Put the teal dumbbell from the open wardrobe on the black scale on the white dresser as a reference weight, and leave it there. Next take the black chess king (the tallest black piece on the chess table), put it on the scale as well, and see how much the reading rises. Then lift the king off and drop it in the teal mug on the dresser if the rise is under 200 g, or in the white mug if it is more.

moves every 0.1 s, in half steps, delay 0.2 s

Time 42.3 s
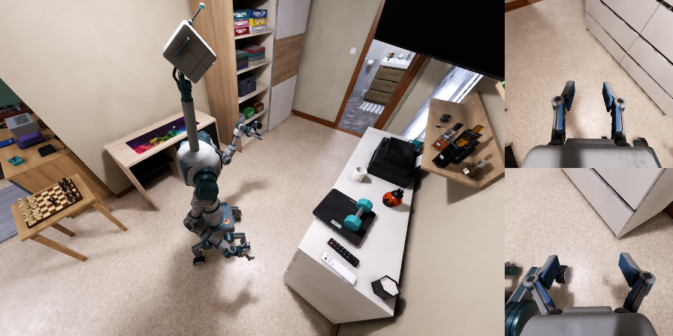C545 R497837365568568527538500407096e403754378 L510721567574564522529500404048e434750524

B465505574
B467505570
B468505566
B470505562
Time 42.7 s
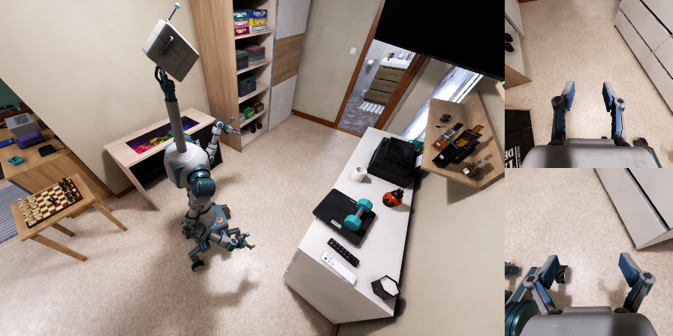C545 R494837386558568544561500420096e400754373 L453721584565564541553500415048e387750522

B473505558
B476504552
B478504546
B481503540
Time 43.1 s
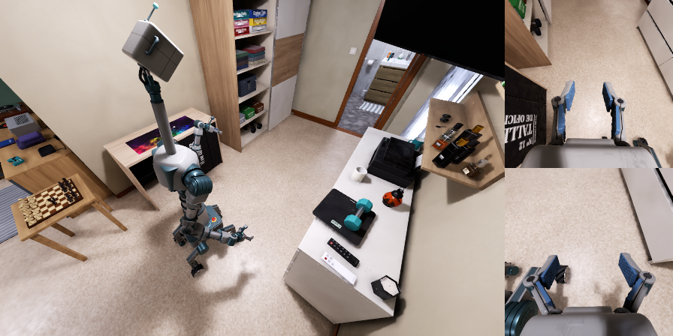C545 R489837398550568553573500432096e398753370 L416721586557564551566500425048e365750516

B484503534
B487503528
B490502521
B493501514
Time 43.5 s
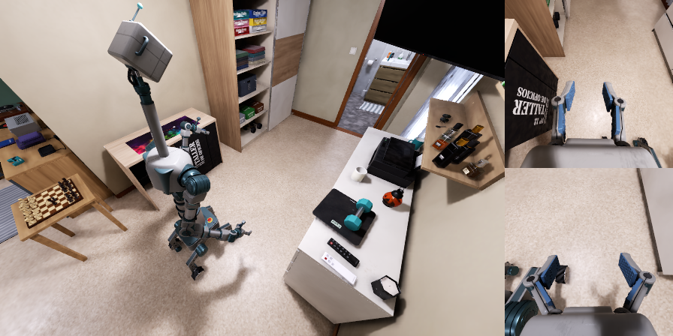C545 R484837407542568560582500442096e398753367 L386721584550564558576500435048e344750507

B496501508
B499501504
B501503506
B502506512
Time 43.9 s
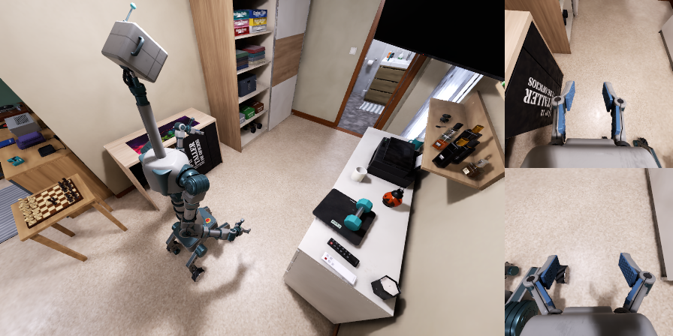C545 R482837410540568561584500445096e397753367 L377721582548564560578500438048e340750505

B502509519
B503512526
B503516532
B503519539
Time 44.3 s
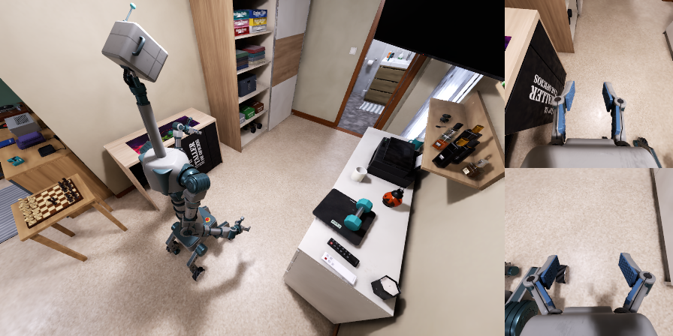C545 R481838415538568563586500448096e398753370 L371721584545564562581501441048e335750505

B504521545
B505524551
B504527556
B504528561
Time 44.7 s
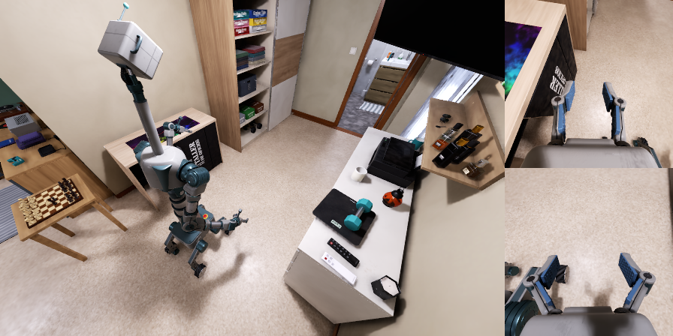C545 R475838434530568567591500459096e397753379 L346721589538564567587500451048e319750506

B505530566
B506533570
B505535572
B505536576
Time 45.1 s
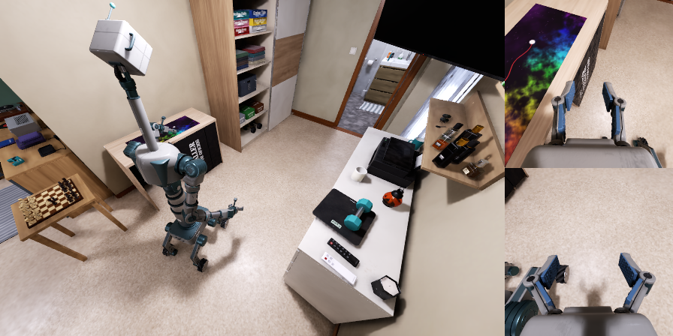C545 R459838465515568572598500479096e394753397 L300721589523564573595500470048e288750502

B506537579
B506539581
B505539582
B505540584
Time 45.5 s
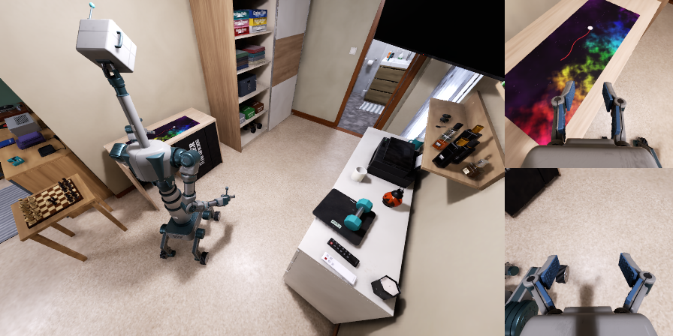C545 R438838491501568573600500499096e389753409 L256721580507564576600500490048e266750494

B506540584
B506539583
B506539584
B505538581
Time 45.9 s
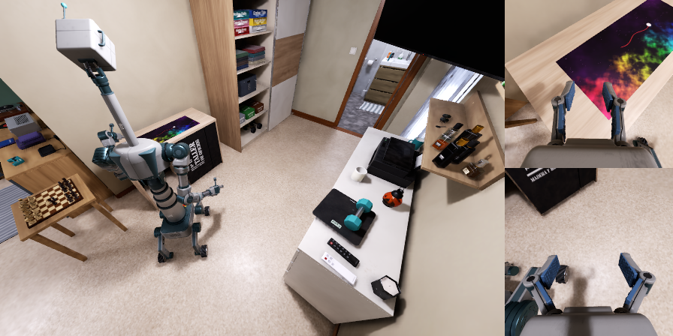C545 R404837516482568571597500524096e378753425 L206721557488564576599500515048e237750476

B505538579
B505537577
B506535575
B505534571
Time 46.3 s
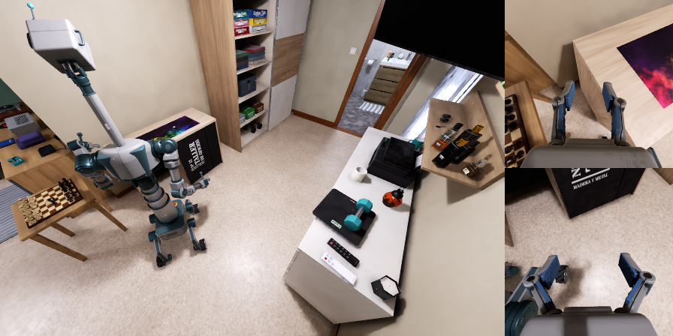C545 R366838533465568564588500548096e363753437 L164721523470564570592500540048e215750452

B505532567
B505530564
B505527559
B504525553
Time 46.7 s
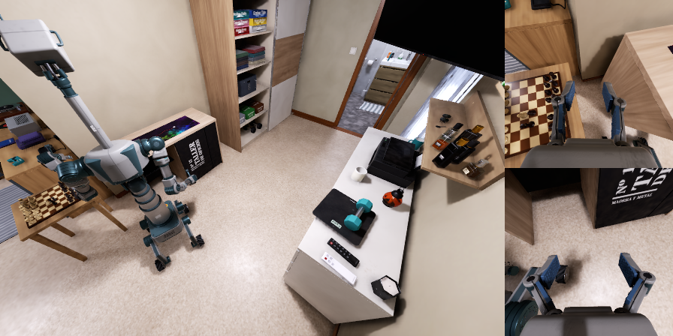C545 R330837538452568555575500566096e348753445 L135721485455564562581500559048e200750427

B503522547
B503520542
B503517535
B503513529
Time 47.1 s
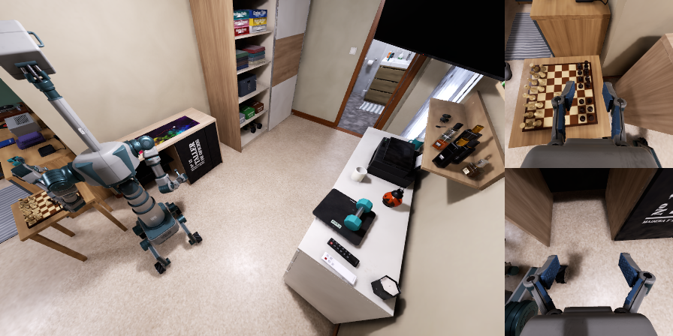C545 R303837538444568547564500577096e336753449 L119721452445564554570500571048e193750406

B502510522
B502507516
B501504509
hold
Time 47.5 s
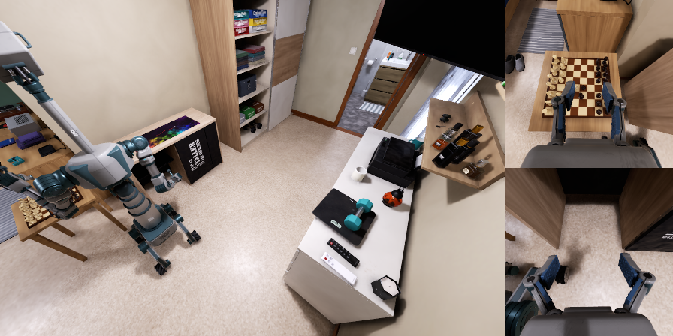C545 R288837535440568541556500583096e329754450 L113721433441564549563500577048e190750394

hold
L506514496500500500492e520510512
L506536490e540520524
L508558486e560526532
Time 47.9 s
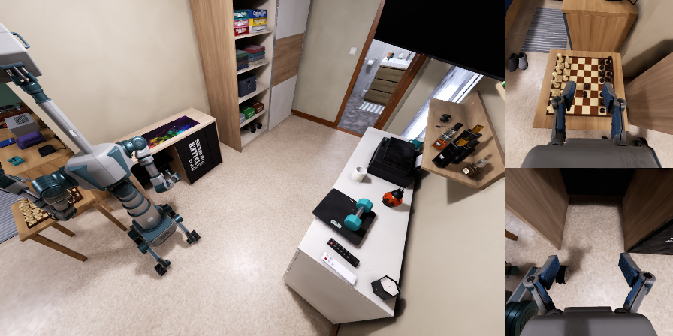C545 R285837535439568540555500584096e328754450 L112721430440564548562500578048e190750392

L510574484e572526540
L512588482e578526530
L512596480e576524504
L506594486
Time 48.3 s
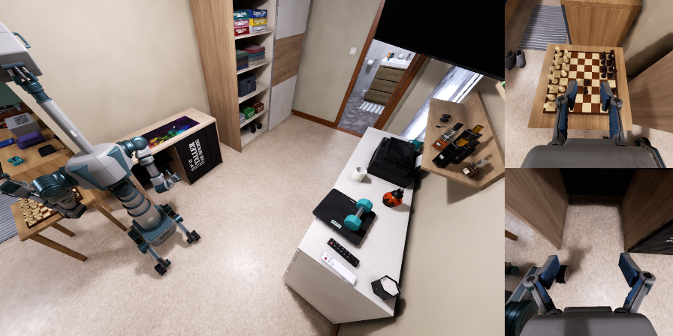C545 R285837535439568540555500584096e328753450 L114736427440564548563500578040e206757401

L500592492
L492582502498500500500
L486574510
L482564516
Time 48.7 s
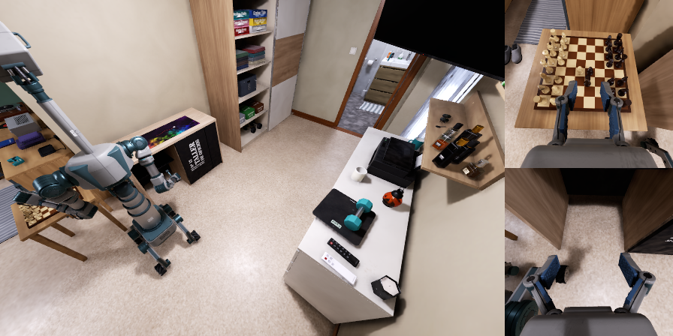C545 R285837535439568540555500584096e328753450 L115757425440564548563500578040e218760399

L480554518
L484540516
L490524510
L496508506
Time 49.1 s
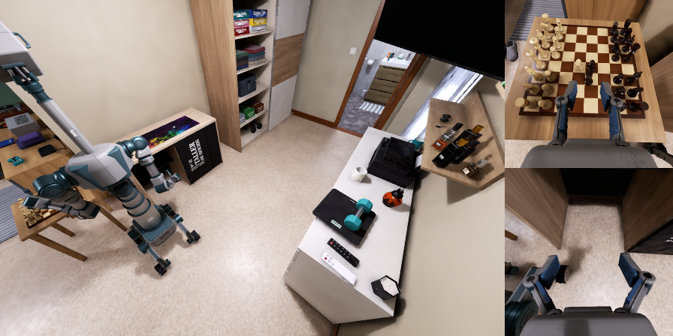C545 R285837535439568540555500584096e328753450 L111770428441565548563500578040e219760400

hold
L500496500
Le498502490
hold
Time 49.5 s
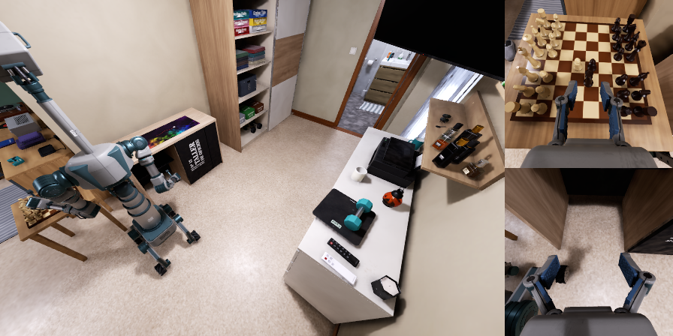C545 R285837535439568540555500584096e328753450 L109774429440565548563500578040e219760401

hold
hold
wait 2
L500496496
hold
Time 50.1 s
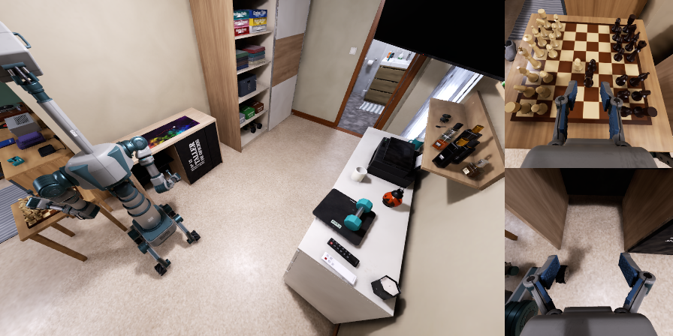C545 R285837535439568540555500584096e328754450 L109774429440564548563500578040e218760400

hold
hold
L492508510
L482518520
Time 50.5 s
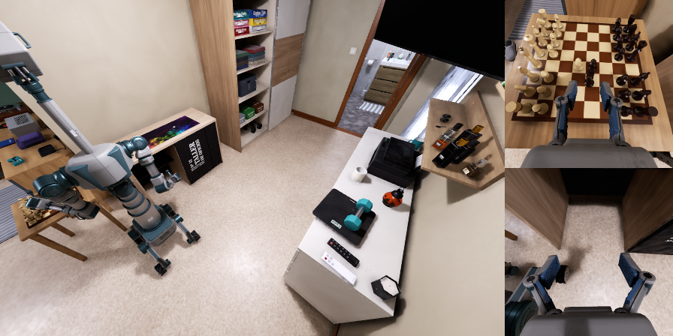C545 R285837535439568540555500584096e328754450 L109774429440565548563500578040e218760399

L478522524
L478520522
L478520520
L480520518
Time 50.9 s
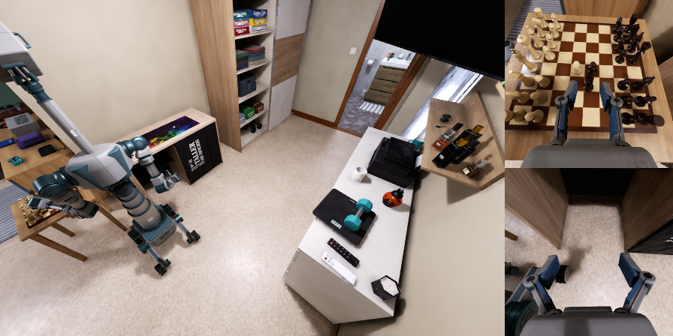C545 R285837535439568540555500584096e328754450 L106778432441565548563500578040e216759401

L484516516
L486510512
L494504506
hold
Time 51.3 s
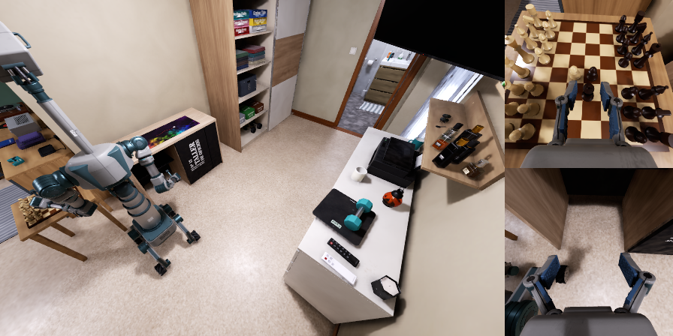C545 R285837535439568540555500584096e328753450 L100783437440565548563500578040e211757404

hold
L502498500500502500460
hold
hold
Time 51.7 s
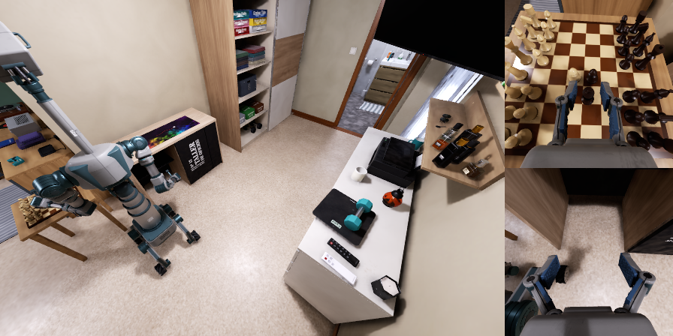C545 R285837535439568540555500584096e328753450 L100784437440565548563500578040e211757404

hold
hold
hold
hold
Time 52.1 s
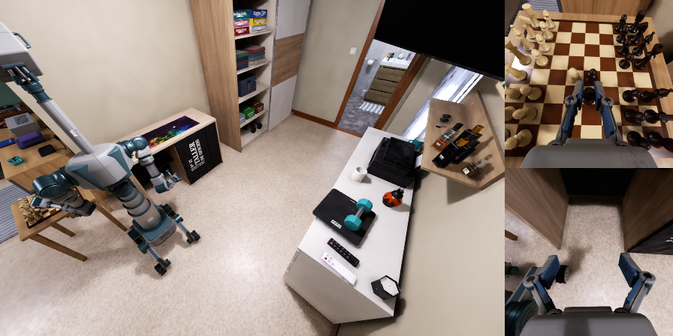C545 R285837535439568540555500584096e328753450 L100784437441565548563500577018e211757404

hold
L504478496
L506460494
L508442494
L508430494
L510422492
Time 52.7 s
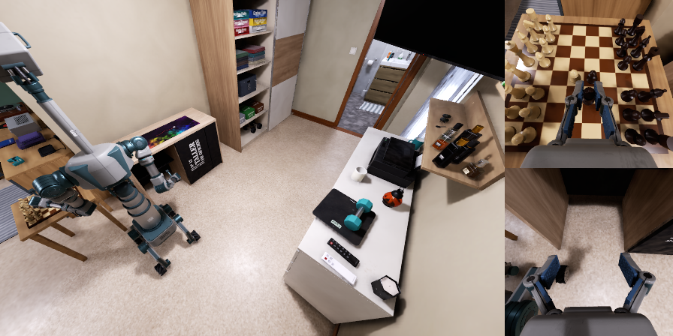C545 R285837535439568540555500584096e328753450 L100780437441565548563500577018e211757404

L512418492e486496500
L514412490502498500500e482494500
L516406488
L518404488500500500500
